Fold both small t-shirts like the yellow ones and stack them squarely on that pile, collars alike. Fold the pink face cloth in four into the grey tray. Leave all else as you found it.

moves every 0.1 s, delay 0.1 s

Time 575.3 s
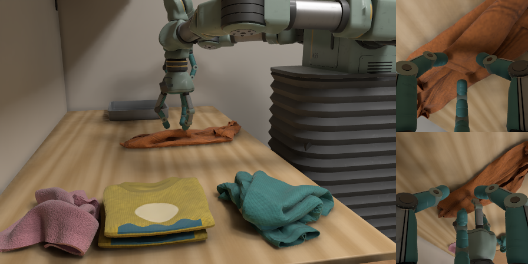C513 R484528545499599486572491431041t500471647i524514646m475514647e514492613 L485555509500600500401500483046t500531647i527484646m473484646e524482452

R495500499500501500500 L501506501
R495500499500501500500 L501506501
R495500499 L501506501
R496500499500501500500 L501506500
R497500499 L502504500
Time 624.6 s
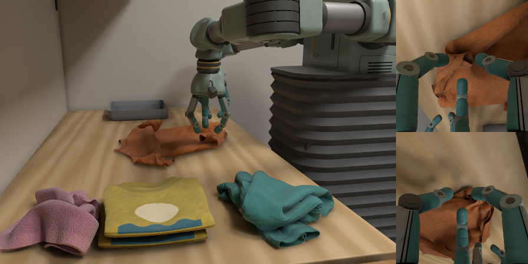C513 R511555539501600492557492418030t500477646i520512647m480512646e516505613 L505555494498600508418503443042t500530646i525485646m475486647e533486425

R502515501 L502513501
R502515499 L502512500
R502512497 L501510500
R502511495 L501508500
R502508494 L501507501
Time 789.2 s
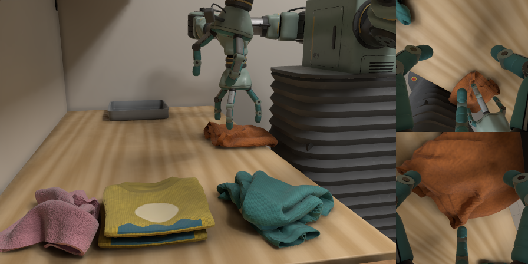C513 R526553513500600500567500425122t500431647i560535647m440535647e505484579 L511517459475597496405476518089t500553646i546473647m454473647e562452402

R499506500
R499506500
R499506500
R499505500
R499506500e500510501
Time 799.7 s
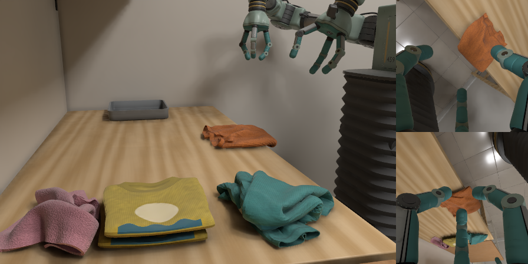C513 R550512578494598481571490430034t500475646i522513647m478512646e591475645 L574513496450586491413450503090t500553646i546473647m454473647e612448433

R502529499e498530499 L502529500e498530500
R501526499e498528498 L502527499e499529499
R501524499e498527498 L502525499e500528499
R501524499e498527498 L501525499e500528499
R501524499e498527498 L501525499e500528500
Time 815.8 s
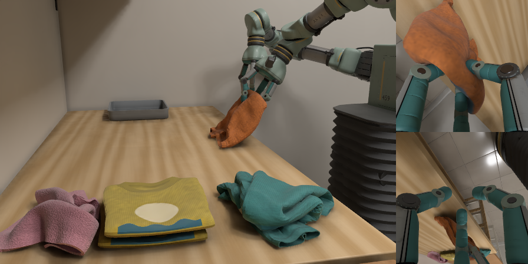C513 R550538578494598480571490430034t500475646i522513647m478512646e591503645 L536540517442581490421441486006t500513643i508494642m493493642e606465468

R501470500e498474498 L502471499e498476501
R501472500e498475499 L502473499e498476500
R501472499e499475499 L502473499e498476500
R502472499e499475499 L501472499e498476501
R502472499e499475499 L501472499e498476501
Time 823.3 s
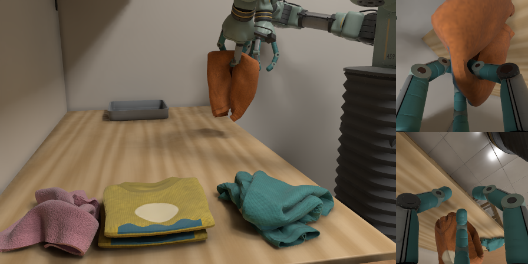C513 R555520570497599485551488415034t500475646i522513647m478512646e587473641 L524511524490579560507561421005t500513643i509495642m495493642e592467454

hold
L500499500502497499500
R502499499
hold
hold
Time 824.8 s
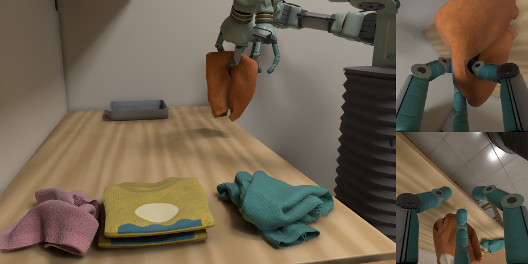C513 R555522569497599486550489414034t500475646i522513647m478512646e587473640 L524511525489577563513564424005t500513643i509495642m495493642e592469453

B508512500
B514520500
B520528500
B525535499
B530542499
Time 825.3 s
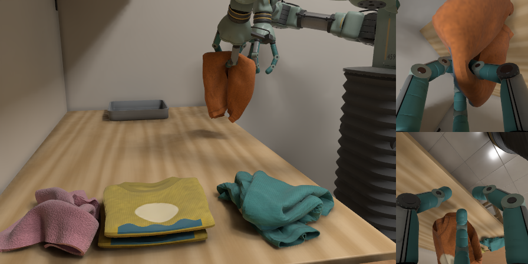C513 R552521561497599485550489414034t500475646i522512647m478512646e582473631 L520511517488577563513564424005t500513643i509495642m495493642e588469444

B534547499
B536552500
B539555499
B541558499
B542559499
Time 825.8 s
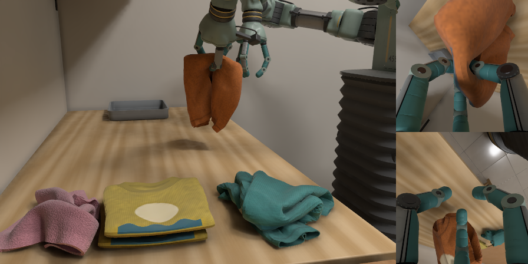C513 R539522534497599486550489414034t500475646i522512647m478512646e570473605 L507512490489577563513564424005t500513643i509495642m495493642e575469417

B542560500
B542560500
B541558499
B539555499
B536551499
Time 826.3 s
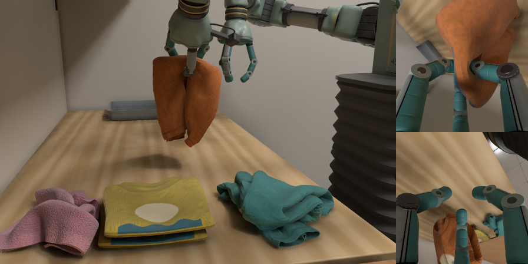C513 R523522500497599486550489414034t500475646i522512647m478512646e555473571 L491512456489577563513564424005t500513643i509495642m495493642e559469384

B533547500
B529541499
B524534500
B519527500
B514520500
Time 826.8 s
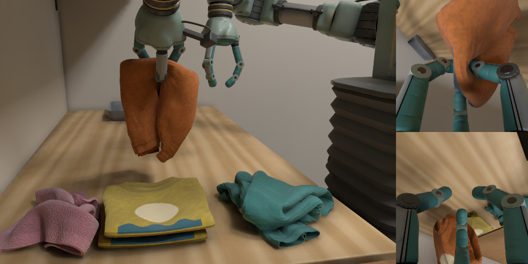C513 R511521474497599486549489414034t500475646i522512647m478512646e543473546 L479512431489577563512564424005t500513643i509495642m495493642e547469359

B509512499
hold
hold
hold
hold
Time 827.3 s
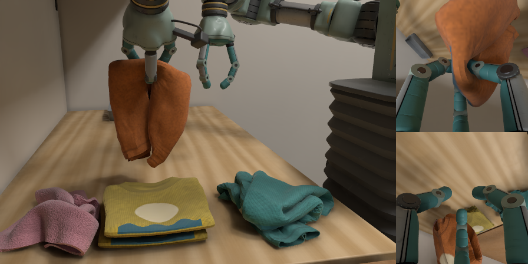C513 R508521468497599486549489414034t500475646i522512647m478512646e540473540 L476511425489577563512564424005t500513643i509495642m495493642e544469352

hold
hold
hold
hold
hold
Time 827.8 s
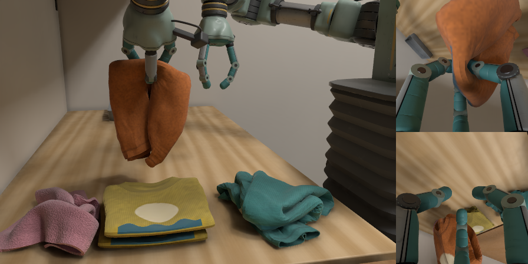C513 R508522469497599486549489414034t500475646i522512647m478512646e540473540 L476512425489577563512564424005t500513643i509495642m495493642e544469353

hold
hold
hold
hold
hold
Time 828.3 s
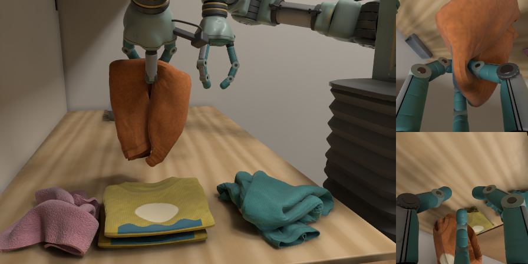C513 R508522469497599486549489414034t500475646i522512647m478512646e540473540 L476511425489577563512564424005t500513643i509495642m495493642e544469353

hold
hold
hold
hold
hold
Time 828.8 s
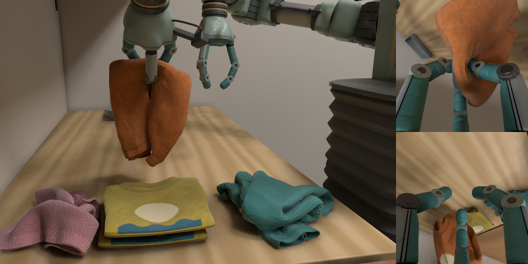C513 R508522469497599486549489414034t500475646i522512647m478512646e540473540 L476511425489577563512564424005t500513643i509495642m495493642e544469353

hold
hold
hold
hold
hold
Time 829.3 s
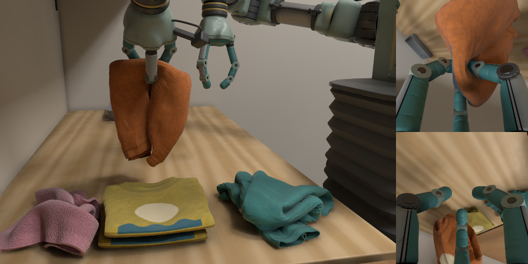C513 R508522469497599486549489414034t500475646i522512647m478512646e540473540 L476511425489577563512564424005t500513643i509495642m495493642e544469353

hold
hold
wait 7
R501499498 L502499498
R500499496 L502499496500499500500 B500500498
R500499494500499500500 L502499493 B500500495
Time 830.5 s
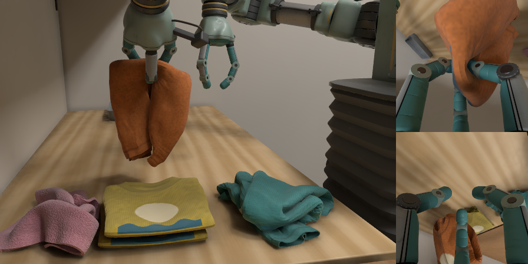C513 R508522469497599486549489414034t500475646i522512647m478512646e540473540 L476512425489577563512564424005t500513643i509495642m495493642e544469353

R499498492500498500500 L503499490500498500500 B500500492
R499498490500497500500 L503498486500498500500 B500500489
R498498487500497500500 L503498483500497500500 B500500487
R498498485500497500500 L504498481500496500500 B500500485
R497499482500496500500 L504498479501496500500 B500500484
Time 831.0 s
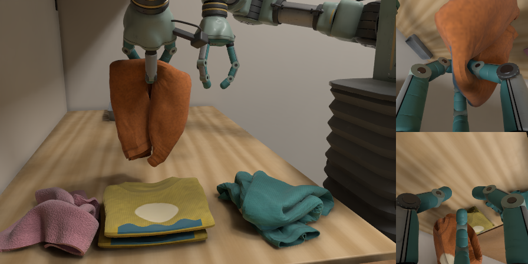C513 R508522469497599486549489413034t500475646i522512647m478512646e541473540 L476512426490577563512564424005t500513643i509495642m495493642e542468352

R497499480500495500500 L504498477501496500500 B500500482
R496499479500495501500 L504498474500495500500 B500500480
R496498478500495501500 L505499472500495500500 B500500479
R495499477500495500500 L505499470500495500500 B500500478
R495499475500495500500 L505499469500494500500 B500500476
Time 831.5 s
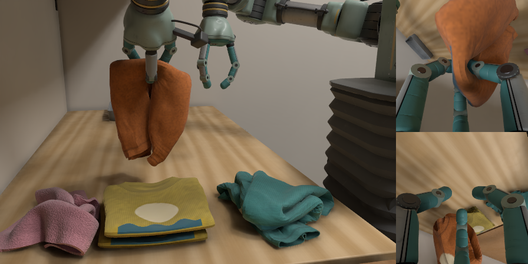C513 R508521470497599486549489413034t500475646i522512647m478512646e543473539 L476512426490577563512564424005t500513643i509495642m495493642e540468348

R495499474500494500500 L505498468500494500500 B500500475
R495498474500494501500 L505498468500494500500 B500500475
R495498474500494500500 L505499468500494500500 B500500475
R495498474500494500500 L505499468500494500500 B500500475
R495499474500494500500 L505499468500494500500 B500500476
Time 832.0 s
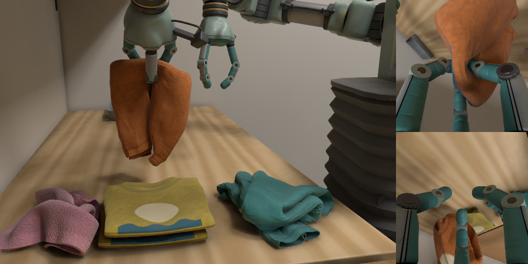C513 R508522470497599486548489413034t500475646i522512647m478512646e546472538 L476512427490577563512564424005t500513643i509495642m495493642e537467345

R495499475500494501500 L504498468500494500500 B500500476
R495499475500494501500 L504498470500494500500 B500500477
R495498477500495500500 L504498471500495500500 B500500478
R495499478500495500500 L504499473500495500500 B500500479
R496499480500495500500 L504499475500495500500 B500500480
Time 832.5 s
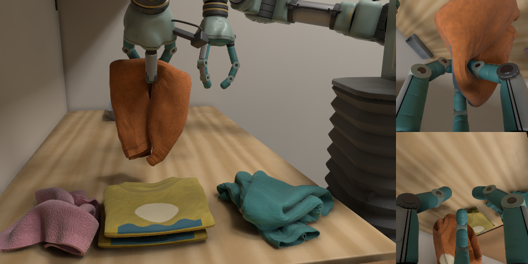C513 R508521470497599486549489413034t500475646i522512647m478512646e549472536 L476511426490577563512564424005t500513643i509495642m495493642e535467342

R496499481500496500500 L504499477500496500500 B500500482
R497498483500496500500 L504498479500496500500 B500500484
R498498486500497500500 L503498482500497500500 B500500486
R498499488499497500500 L503498485500497500500 B500500489
R499499491 L502498488 B500500491
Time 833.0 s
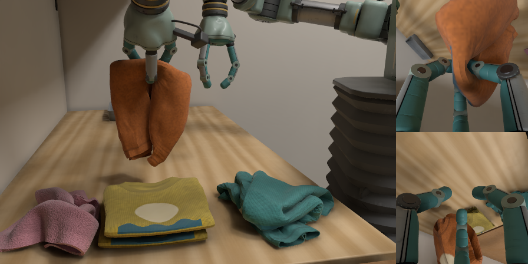C513 R508521469497599486549489413034t500475646i522512647m478512646e551472534 L476512426490577563512564424005t500513643i509495642m495493642e533467339

R499499493500498501500 L502498491500498500500 B500500493
R500499496500499501500 L502499495
R500499498 B500500499
hold
R501498500
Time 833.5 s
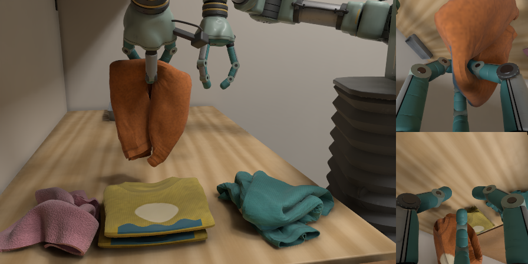C513 R508522469497599486549489413034t500475646i522512647m478512646e552472533 L476512425489577563512564424005t500513643i509495642m495493642e533467338

hold
hold
R501499501
hold
hold
L501500502497500499500t500479487i474514479m522517479
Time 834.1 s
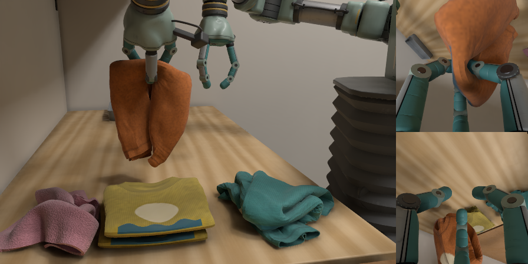C513 R508522469497599486549489413034t500475646i522512647m478512646e552472533 L476512425489577563512564424005t500513643i509495642m495493642e533467338

R502499500500499501500 L501502503494500499500t500483491i479511486m517514486
R502499500500498501500 L500503504491500498500t500486493i483509489m514512489
R502499501500497501500 L500504504489499498500t500489495i485508492m511511492
R502499501500497501500 L500504504488499498500t500490496i487507493m510510493
R502499500500496502500 L500504503487499498500t500490496i488506494m508509494
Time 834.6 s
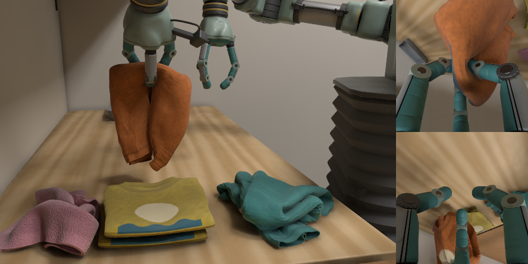C513 R508522469496599486551490414034t500475646i522512647m478512646e552473533 L476513426491582556513557419006t500514644i509495643m495493643e531465343

R502499500500496502500 L500504503487500498500i489505494m508508494
R502499499500496502500 L500504504486500498500
R502500500500496502500 L500505504484500497500t500490496i490505495m507508495
R503501499500495502500 L500505504483499497500
R503501499500495502500 L500504504482499497500
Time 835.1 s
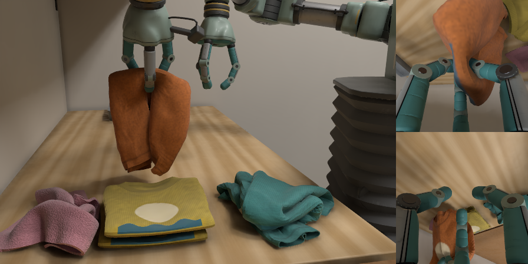C513 R508522469495599486556491417034t500475646i522512647m478512646e552473534 L475516427493592539515540409007t500514645i509495644m494493643e529459353

R504501499500495502500 L501504504481500497500
R504501498500495502500 L501502503481500496500
R505501498500494503500 L501501502480500496500
R505502497500494503500 L501500501480499496500
R505502497500494503500 L501500501481500497500
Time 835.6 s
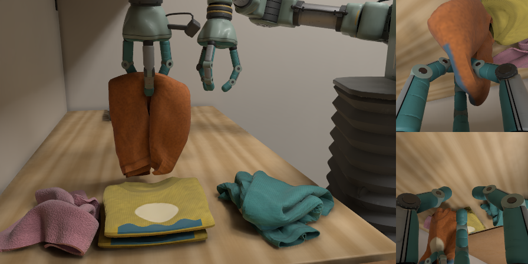C513 R509523468493599485562493422034t500475646i522512647m478512646e552475534 L475518427498599513517513402007t500515646i509495644m494493644e527453371

R505502497500495502500 L501499501481500497500
R505502497500495502500 L502499500482500497500
R505503497500495502500 L502499500483500497500m507507495e498510543
R505503497500495502500 L502500499484500497500
R505503497500496502500 L502500498485500497500e497518534
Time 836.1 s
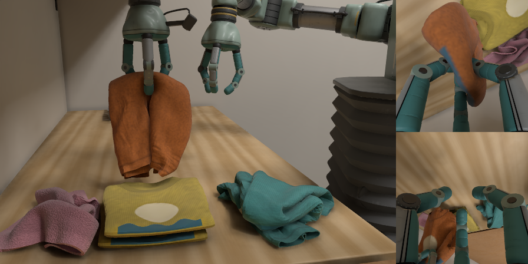C513 R511524467491598485568495427034t500475646i522512647m478512646e552477535 L475519427502599486517486402007t500515646i509495644m494493644e527452389

R505502496500496502500 L502500498486500498500
R505502496 L502500498488500498500e498518529
R504502496500497501500 L502500497488500498500
R504502497500497501500 L502500497489500498500
R504501497500497501500 L503499498490500498500
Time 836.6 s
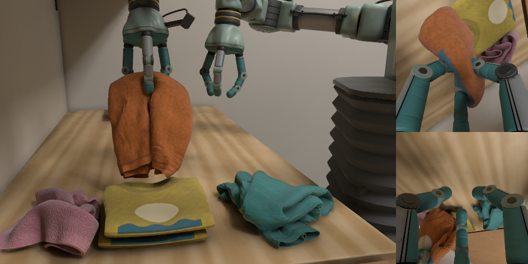C513 R512526465489598484572497431034t500475646i522512647m478512646e552479535 L475519426506594467516466407007t500515646i509495644m494493644e527457401

R503500498500498501500 L503498498493500499500e500514518
hold
L502499498
hold
hold
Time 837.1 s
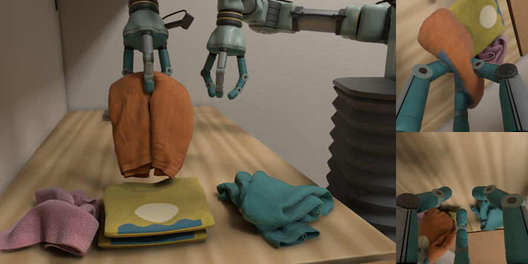C513 R513527465489598484574498433034t500475646i522512647m478512646e552480535 L475519425507590458515457411007t500515646i509496644m494493644e527460407

hold
hold
hold
hold
hold
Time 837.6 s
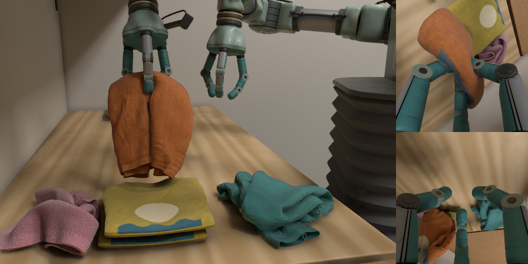C513 R513527465489598484574498433034t500475646i522512647m478512646e552480535 L475519425507590458515457411007t500515646i509496644m494493644e527461407

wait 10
R501499500 L503499499
R501499504 L504499501500503500500t500487493i487507492m511509492
R501499508 L504499503500506500500t500486493i486507492m512510492
R501499512 L504499505500508500500
R501499513 L504499506500509500500e499503500
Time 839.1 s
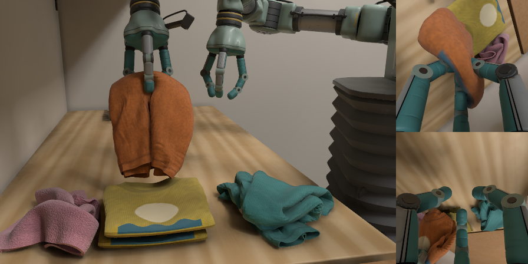C513 R513527466489598484574498433034t500475646i522512647m478512646e553480536 L475519426506590458512457410006t500515646i509496644m494494643e527460407

R501499514 L505499507500509500500
R500498513499500500500 L505499507500510500500i486507491
R500498513 L505499507500510500500
R500498514 L504499507500510500500
R500499514 L504499507500510500500
